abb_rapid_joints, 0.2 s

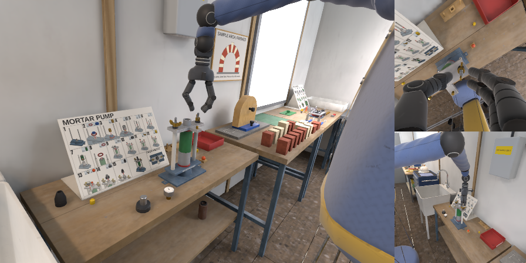R joints 116 45 -129 105 -66 12 -87, 752 -345 311, 0 0 -100, -60 -80 0, 32, tips 0 -28 177, 15 26 178, -15 26 178. Torso joints 809. Base. Camera 149 402 528, 59 -74 -33, -76 -65 9
MoveAbsJ [115.5,45.3,-128.8,105.2,-66.3,11.8,-87.1], vmax, fine, tool0;
g_MoveTo 31.9;
Set_thumb [0.0,-28.0,176.8];
Set_index [15.2,26.4,178.0];
Set_middle [-15.2,26.4,178.3];
Set_torso [808.5];
Set_base [0.0,0.0,0.0];

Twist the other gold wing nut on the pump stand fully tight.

MoveAbsJ [114.4,45.5,-128.1,105.2,-66.3,10.8,-87.0], vmax, fine, tool0;
g_MoveTo 24.2;
Set_thumb [0.0,-21.5,174.8];
Set_index [15.2,22.4,176.5];
Set_middle [-15.2,21.4,176.8];
